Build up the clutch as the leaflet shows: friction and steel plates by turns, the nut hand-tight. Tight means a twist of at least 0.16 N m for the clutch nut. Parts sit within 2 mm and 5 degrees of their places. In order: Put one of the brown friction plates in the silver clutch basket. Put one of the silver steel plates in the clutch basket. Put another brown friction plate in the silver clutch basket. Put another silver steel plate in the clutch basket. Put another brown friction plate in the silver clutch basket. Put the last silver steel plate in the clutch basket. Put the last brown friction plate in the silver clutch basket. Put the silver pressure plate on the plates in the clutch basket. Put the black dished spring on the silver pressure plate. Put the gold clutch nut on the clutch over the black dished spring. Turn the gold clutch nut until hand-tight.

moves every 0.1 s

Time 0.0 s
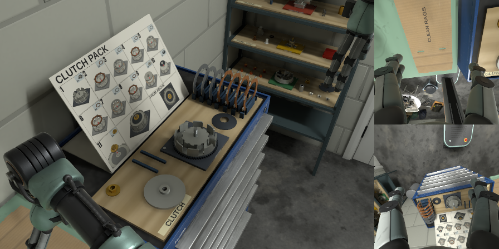C542 R587601405500600500434500425126t500425646i512574647m488574647e653510373 L442662341500600500566500575126t500575645i512426647m488426647e501619289

R501499499 L501499499
R501497499 L501496499
R501490499e497490500 L501490499e499489501
R501481498e497481500 L501482498e499481500
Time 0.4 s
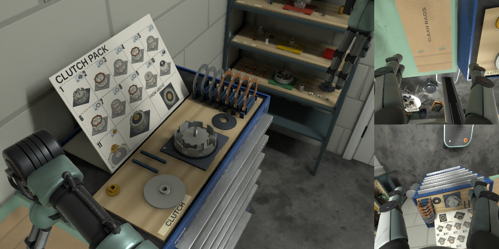C542 R587598405500600500434500425126t500425646i512574647m488574647e653509372 L442659341500600500566500575126t500575645i512426647m488426647e501618289

R501474498e497475499 L501475498e499475501
R501473498e497476498 L501473498e498475501
R501474498e496477498 L500473498e498475501
R501477499e496478500 L500476499e499476501
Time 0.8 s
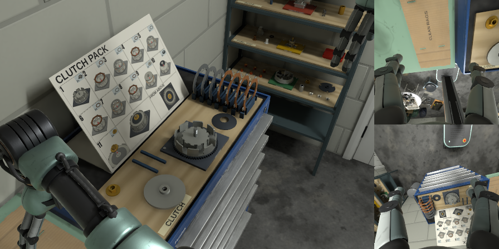C542 R587587405500600500434500425126t500425646i512574647m488574647e653499371 L442648341500600500566500575126t500575645i512426647m488426647e501608289

R500479499e496478501 L500479499e499477501
R500479499e497478501 L501479499e500477501
R501482498e497479503 L501482499e500478500
R501489498e497484505 L501488498e500483500
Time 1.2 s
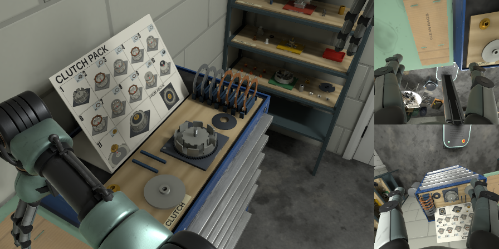C542 R587580405500600500434500425126t500425646i512574647m488574647e653490372 L442641341500600500566500575126t500575645i512426647m488426647e501599289

hold
R501499499
hold
hold
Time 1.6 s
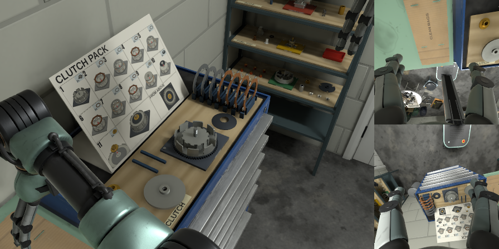C542 R587580405500600500434500425126t500425646i512574647m488574647e653489373 L442641341500600500566500575126t500575645i512426647m488426647e501598289

Rt500501500i500499500m500499500 L501499499t500499500i500501500m500501500
R499500498499502501500t500509500i500491500m500491500 L503498498501504501500t500497501i500502501m500502501
R497502498497504503500t500512500i500488500m500488500 L506498498503508502500t500493503i500505502m500505502
R492505498493508505500t500511500i500489500m500489500 L509497498505515503500t500499500i500501500m500501500
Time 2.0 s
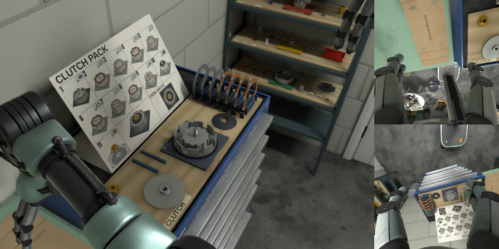C542 R585580405497600497431496428111t500435646i512563647m488563647e653489374 L443640341498600503572499569125t500571647i512429648m488429648e502600288

R488509497490512507500t500508499i500490499m500490499 L513496499507521504500t500501499
R484513497487516509500t500506500i500489500m500489500 L517495499509526505500t500503498
R480516497484520511500t500506500i500489500m500489500 L521495499509527505500
R479518496482522513500t500506500i500488500m500488500 L523495498509527505500
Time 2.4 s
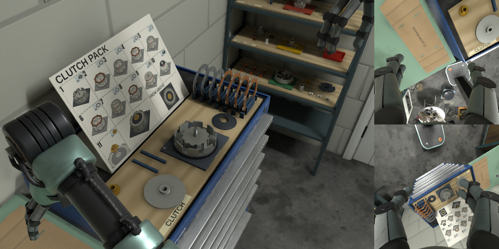C542 R577586404481596479418473450090t500443646i512551647m488551647e654496382 L451638341495599516592499539126t500573645i512428647m488428647e508610283

R477519496481523514500t500507500i500489500m500489500 L525494499509528505500
R477519495481523514500t500508500i500489500m500489500 L525494499509528506500
R477518496482523513500t500509500i500495500m500495500 L524493500509527506500
R476519495481524514500t500509500i500496500m500496500 L522494500509528505500
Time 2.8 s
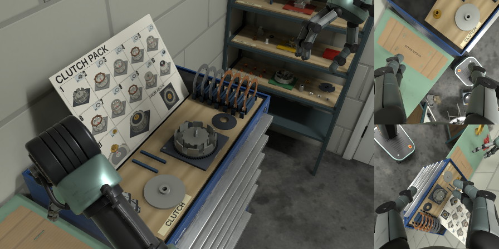C542 R567594403454582466415448490070t500453646i512540647m488540647e659510393 L461636342495595531600505500126t500573645i512428647m488428647e515618278

R476519494481524514500t500509500 L521493502509528505500
R476520493481524514500t500500499i500496500m500496500 L520493505509528505500
R477518493482522513500t500511498i500488498m500488498 L518492507509527505500
R482515494485518511500t500503500i500498500m500498500 L514493507508522504500
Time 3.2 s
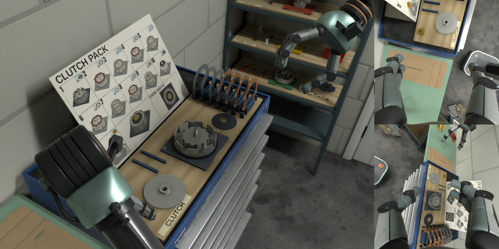C542 R556602401429561465430436532054t500461645i512533646m488533646e664525400 L469633345503590543592515463126t500573645i512428647m488428647e518621274

R487511496490514508500i500503500m500503500 L510495505506517503500
R489508495492511507500 L508495504505514502500
R490507495492510506500 L507495504504514502500
R491507496492509505500 L506495504505515503500
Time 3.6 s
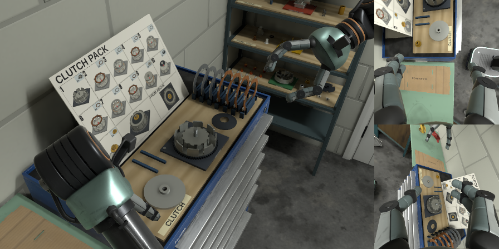C542 R551606400418550471443435550059t500461646i512538646m488538646e661528402 L472631348509587548581521445126t500573645i512428647m488428647e518621274

R492506496493509505500 L507496505506517503500
R492506496494509505500 L506496504506517503500
R495504497495507504500 L505497503505514503500
R497501498497504503500 L503497501503509502500
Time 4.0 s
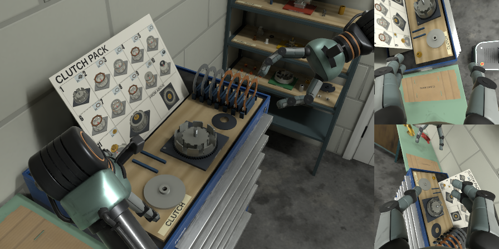C542 R548609399413542476452437561060t500461646i512538646m488538646e655527404 L475630350516584551566529431126t500573645i512428647m488428647e517621274

R499499499
hold
hold
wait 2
R501498498
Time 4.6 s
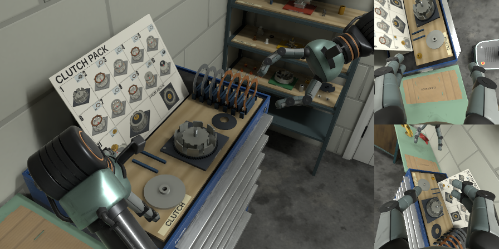C542 R547609399412542476453437562060t500461646i512538646m488538646e654527405 L475630350517584551565529430126t500573645i512428647m488428647e516621274

R502497497 L500499497
hold
L501498497
hold
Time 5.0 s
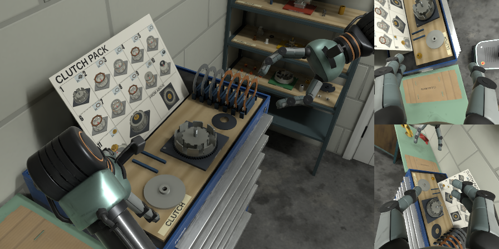C542 R548608399412541476453437562060t500461646i512538646m488538646e655528404 L475630350517584551565530430126t500573645i512428647m488428647e516621274

hold
hold
R501499499500501500500
R502499500501501500500
R503499502501502500500
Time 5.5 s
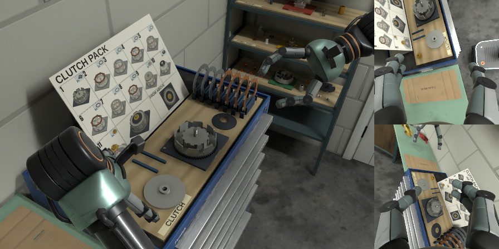C542 R548609400412542477454436562060t500461646i512538646m488538646e656528404 L475630350517584551565529430126t500573645i512428647m488428647e516621274

R504499504502503500500
R505500506502504501500
R505501508503505501500
R506502510503506500500
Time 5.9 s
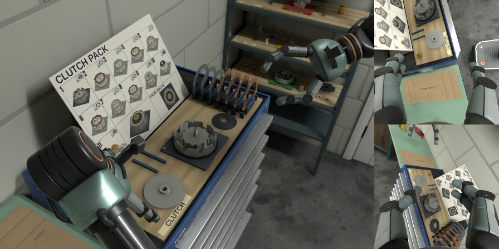C542 R549609403410542484458434563060t500461646i512538646m488538646e661533404 L475630350517584551565529430126t500573645i512428647m488428647e516621274

R506502510503507500500
R507502510503507500500
R507503510504508500500
R507504510503508500500
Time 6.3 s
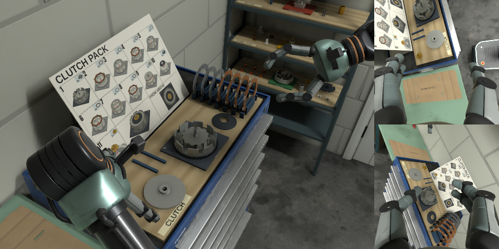C542 R551611409409542496465431564060t500461646i512538646m488538646e671543402 L475630350517584551565529430126t500573645i512428647m488428647e516621274

R507505508503508500500
R507506507502508499500
R506507505502508499500
R505507503501508499500e517545486
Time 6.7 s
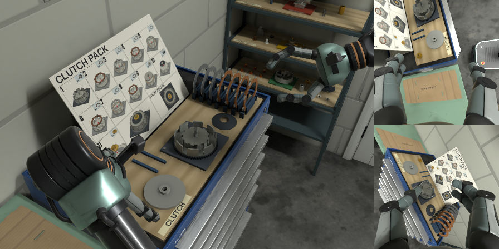C542 R554615412410543508472430565060t500461646i512538646m488538646e678557397 L475630350517584551565529430126t500573645i512428647m488428647e516620274

R503507500501507499500e514549483
R501507497500506499500e509547482
R500507496500505498500e505546482
R499506494499505498500
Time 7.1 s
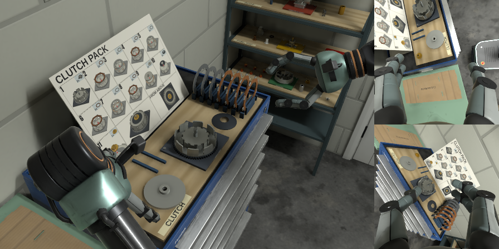C542 R554618412412545515476430568060t500461646i512538646m488538646e683577390 L475630350517584551565529430126t500573645i512428647m488428647e516621274

R497505491498504498500
R496505489
R494504488498501499500
R494502488498501499500
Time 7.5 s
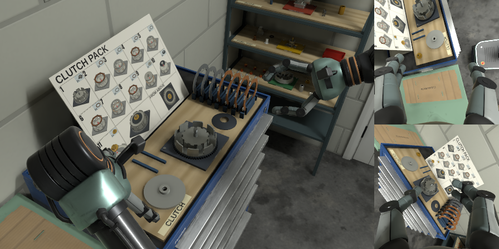C542 R551621408413547516477433571060t500461646i512538646m488538646e681594382 L475630350517584551565529430126t500573645i512428647m488428647e516621274

R493501487497501499500
R493501487498500499500
R493500486498499499500
R493499487498499499500
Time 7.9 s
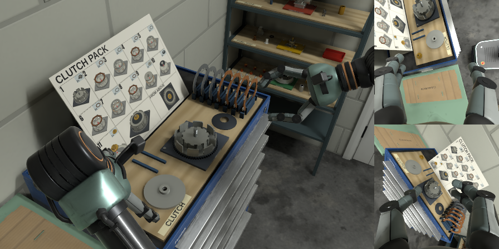C542 R548622403414549514476436573060t500461646i512538646m488538646e675607375 L475630350517584551565529430126t500573645i512428647m488428647e516621274

R494498489
R495498490499499500500
R496498491499499500500
R498498494
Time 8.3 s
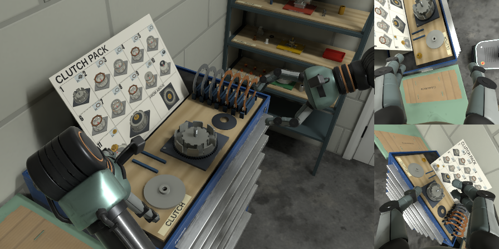C542 R546621400414549513475437574060t500461646i512538646m488538646e670614371 L475630350517584551565529430126t500573645i512428647m488428647e516621274

R499498496499499500500
hold
hold
hold
hold
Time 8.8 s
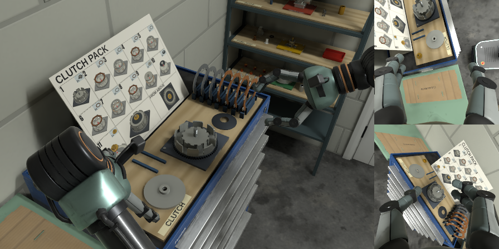C542 R545621400414549512475438574060t500461646i512538646m488538646e669615370 L475630350517584551565529430126t500573645i512428647m488428647e516621274

R498501498499500498500t500506500i500494500m500494500
R495503497496498496500t500512500i500488500m500488500
R489506496493496494500t500512500i500488500m500488500
R484509495490494492500t500512500i500488500m500488500
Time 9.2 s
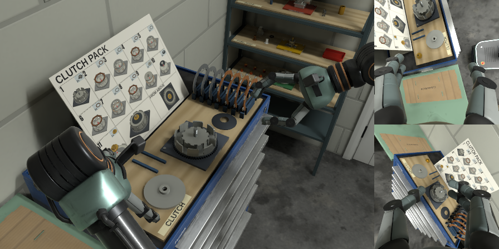C542 R543623399416554507470443576041t500470646i512529647m488529647e662620369 L475630350517584551565530430126t500573645i512428647m488428647e516621274

R478513492487492490500t500513500i500488500m500488500
R475516490486491489500t500511500i500488500m500488500
R473517489487492489500t500508497i500494498m500494498
R473517489487492489500t500503500i500497500m500497500
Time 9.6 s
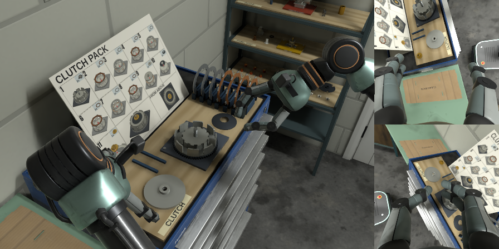C542 R533630395425564486454463581015t500484645i512516646m488516646e637629365 L475630350517584551565529430126t500573645i512428647m488428647e516621274

R473517489486491489500t500507498i500495499m500495499
R474517490486491489500t500515494i500489496m500489496
R476515492487492489500t500502500i500499500m500499500
R481512494489493490500t500494503i500503502m500503502
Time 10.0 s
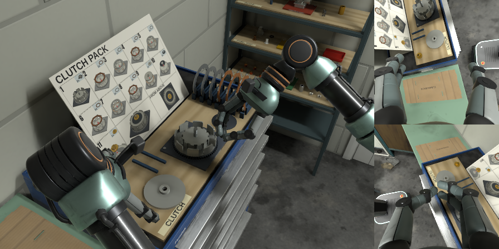C542 R522637391438570464440488579000t500494642i512509644m488509644e614627364 L475630350517584551565530430126t500573645i512428647m488428647e516621274

R488508495492495492500t500491504
R493504497495497495500
R498501498 L502499499
hold
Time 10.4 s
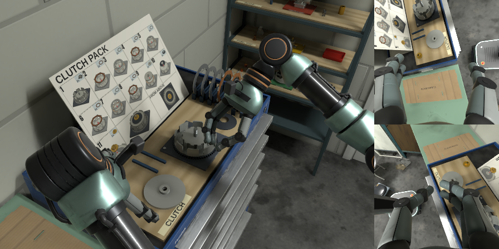C542 R518640390446571454435500576011t500485645i512514647m488514647e606624366 L475630350517584551565529430126t500573645i512428647m488428647e516621274

R502499499500500500500
hold
hold
hold
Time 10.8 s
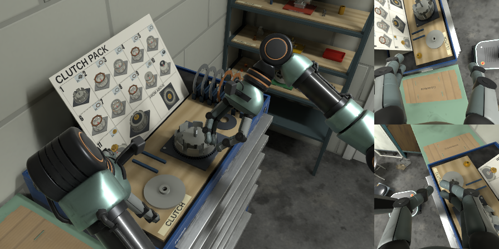C542 R519640389447571454435500576011t500485645i512514647m488514647e606624366 L475630350517584551565529430126t500573645i512428647m488428647e516621274

hold
hold
R501500500
hold
hold
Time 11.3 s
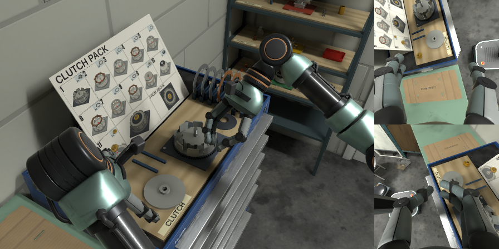C542 R519640390446571454435500576011t500485645i512514647m488514647e606624366 L475630350517584551565530430126t500573645i512428647m488428647e516621274

hold
B500498500
B501494502
B503487504
B505479507
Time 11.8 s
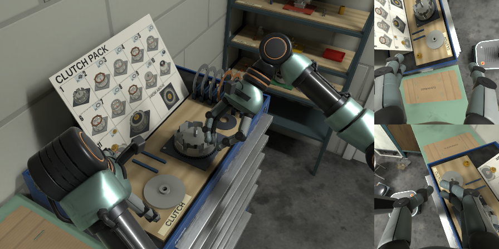C542 R519640390447571454435500576011t500485645i512514647m488514647e607624368 L475630350517584552565530430126t500573645i512428647m488428647e518621275

B506471509
B508464511
B509458512
B511452514
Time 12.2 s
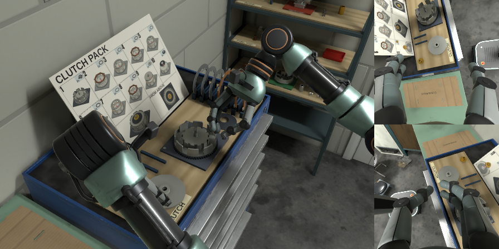C542 R523640401448571452432500574011t500485645i512514647m488514647e611624381 L480630360515584552568529432126t500573645i512428647m488428647e525621286

B512446516
B513442518
B514438519
B515433520
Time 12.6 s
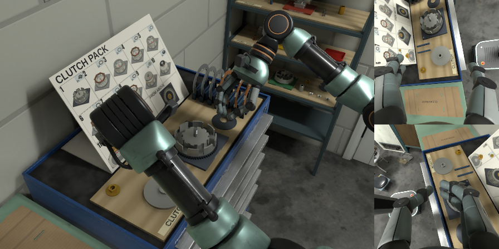C542 R528640418451571450429500570011t500485645i512514647m488514647e617624402 L488630374513584553571530436126t500573645i512428647m488428647e536621303

B516430521
B516429521
B517427522
B517425523
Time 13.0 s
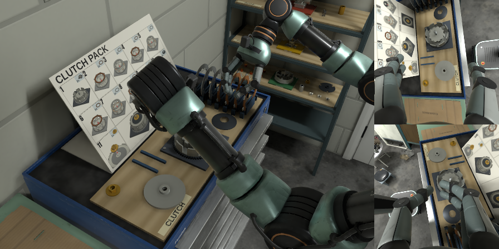C542 R534640440454571447425500566011t500485645i512514647m488514647e624624429 L496630394509584553575530440126t500573645i512428647m488428647e549621325

B517426523
B517428522
B516429521
B516431520
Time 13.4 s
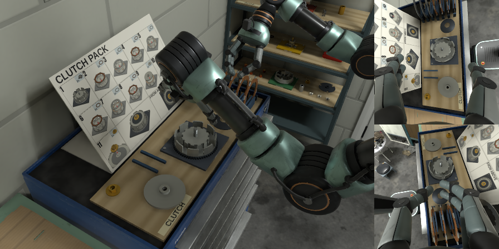C542 R538640463457571444420500561011t500485645i512514647m488514647e629624458 L504630415506584554578530445126t500573645i512428647m488428647e560621349

B515436519
B514439519
B513442518
B512447516
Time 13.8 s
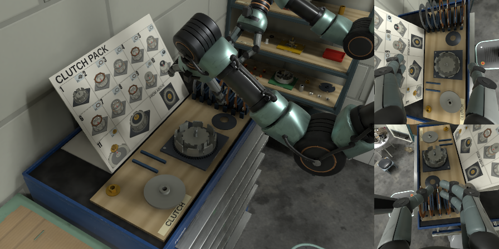C542 R540640483460571442417500556011t500485645i512514647m488514647e631624482 L509630433503584554581529450126t500573645i512428647m488428647e569621370

B510453514
B508460512
B507466510
B506473508
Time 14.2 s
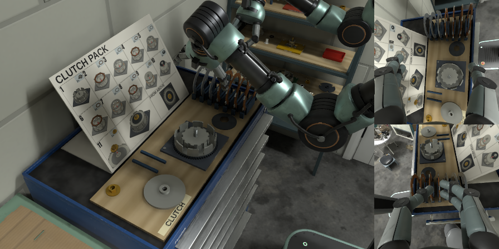C542 R542640497462571440415500553011t500485645i512514647m488514647e632624499 L512630445501584554583529453126t500573645i512428647m488428647e574621384

B505480506
B503488504
hold
hold
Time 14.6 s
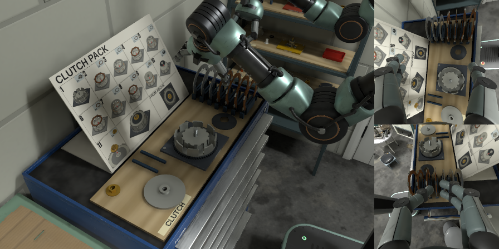C542 R542640501463571440415500552011t500485645i512514647m488514647e632624505 L513630449500584554584529454126t500573645i512428647m488428647e576621389

hold
hold
hold
hold
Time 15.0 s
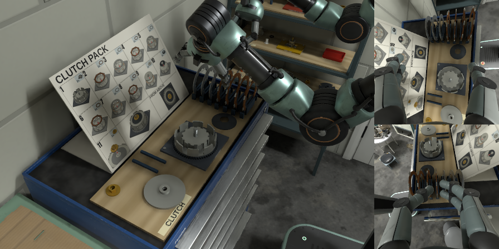C542 R542640500463571440415500552011t500485645i512514647m488514647e632624504 L513630448500584554584530454126t500573645i512428647m488428647e576621389

R501505501
R501511499
R501521497 L501500499
R500529496500499500500 L502501498
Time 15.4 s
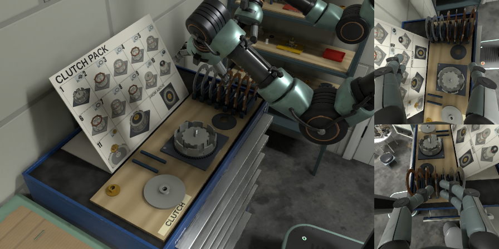C542 R542645500463571440415500552011t500485645i512514647m488514647e633625504 L513630449500584554584530454126t500573645i512428647m488428647e576621389

R500532494
R498531493 L501501499
R496525491 L500501500
R495517490 L501502500
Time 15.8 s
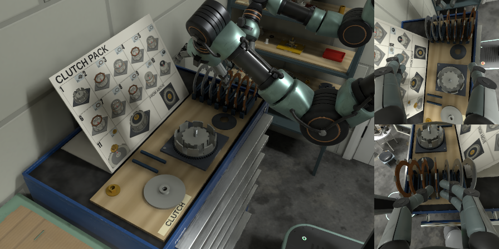C542 R540658497464571439414500551011t500485645i512514647m488514647e634626500 L513631449500584554584529454126t500573645i512428647m488428647e576621389

R496511490 L501501499
R498506493t500504500i500495500m500495500 L501501499
Rt500505500i500494500m500494500 L501501499
Rt500505500 L502501500
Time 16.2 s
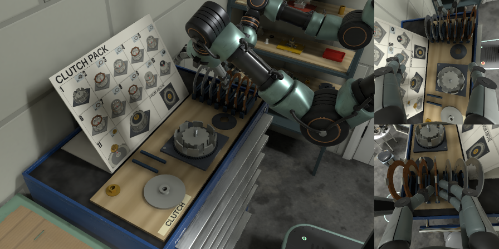C542 R539661495464571439414500551006t500488646i512511647m488511647e633626498 L512632448500584554584530454126t500573645i512428647m488428647e576621389

R501499500t500505500i500494500m500494500 L502501500
Rt500505500i500495500m500495500 L501501500
Rt500504498i500496498m500496498 L501502499
Rt500512494i500491495m500491495
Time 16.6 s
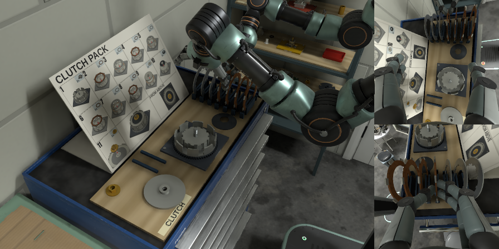C542 R539661495464571439414500551000t500491646i512507648m488508648e633626498 L513633449500584554584530454126t500573645i512428647m488428647e577622389

Rt500519489i500486492m500485492 L501501499
R501497499t500520488i500485492m500485492 L501501500
R501490499499500501500t500520489i500484492m500484492
R500483498 L502501500
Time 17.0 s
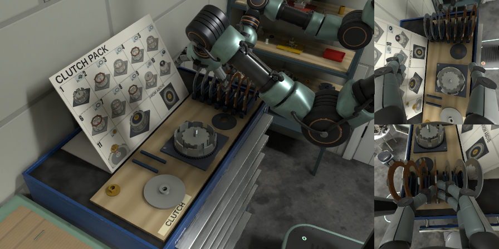C542 R539660495464571439414500551000t500492645i512507646m488507646e633626498 L513634449500584554584529454126t500573645i512428647m488428647e577622389

R498480494496499503500 L501501499
R495478488492499505500 L501501499
R491476482487500507500 L501501499
R487473477484500509500 L501501500
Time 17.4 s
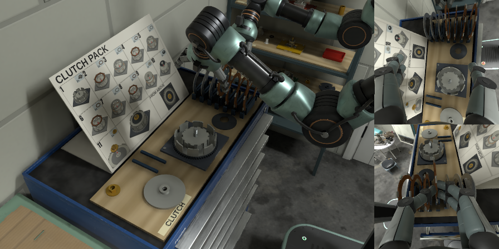C542 R537653491461564434414500551000t500493645i512507646m488507646e632626498 L513634449500584554584529454126t500573645i512428647m488428647e577622388

R486473474483500509500 L501501500
R487475475483501508500 L501501499
R489481479485503502500 L501502499
R490488483488504495500
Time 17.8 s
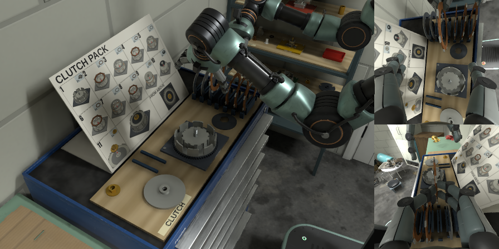C542 R531642481454542422414502551000t500493645i512507646m488507646e630626495 L513635449500584554584529454126t500573645i512428647m488428647e578622388

R491493487490506486500 L502501499
R492496489492507479500 L502501499
R492497490493507475500 L502501499
R491497490494508474500
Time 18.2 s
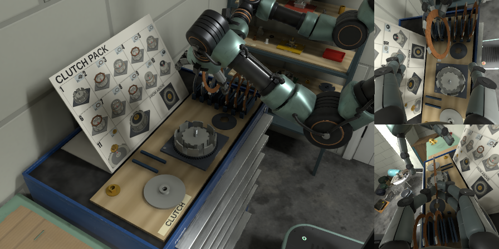C542 R526640475457542420425532557000t500493645i512507646m488507646e625623492 L513636448500584554584530454126t500573645i512428647m488428647e578623388

R491497490494508472500 L501500499
R491498490494508472500 L501500499
R490498491493508473500
R490499491493508473500
